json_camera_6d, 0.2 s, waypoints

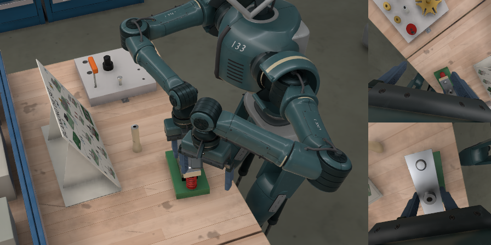R 5 85 1760, 3 75 66, 98 -16 13, 50. L 55 134 1491, 3 73 68, -88 -31 37, 110. Base. Camera 1343, -3 -74 -67
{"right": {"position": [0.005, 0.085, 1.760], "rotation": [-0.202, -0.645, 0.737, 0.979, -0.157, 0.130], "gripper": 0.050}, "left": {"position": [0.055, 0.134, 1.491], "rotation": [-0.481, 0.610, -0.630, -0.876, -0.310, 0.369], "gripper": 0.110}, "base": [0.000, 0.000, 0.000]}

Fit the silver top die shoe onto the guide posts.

{"right": {"position": [0.005, 0.088, 1.763], "rotation": [-0.202, -0.645, 0.737, 0.979, -0.157, 0.130], "gripper": 0.040}, "left": {"position": [0.055, 0.133, 1.491], "rotation": [-0.481, 0.609, -0.631, -0.876, -0.310, 0.369], "gripper": 0.110}, "base": [0.000, 0.000, 0.000]}
